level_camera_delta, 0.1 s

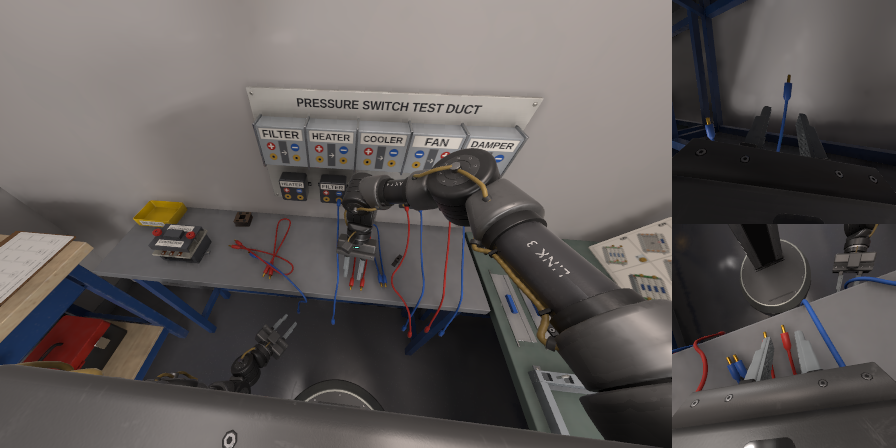R 51 626 343, -10 89 -44, -97 0 23, 31. L -181 901 287, 49 31 81, -79 -24 57, 36. Base. Head 6 49. Camera 1532, 0 75 66, 100 0 0

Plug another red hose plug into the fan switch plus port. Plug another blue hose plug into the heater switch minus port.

R500504500501500500500 L500502501498500500500 B500500500
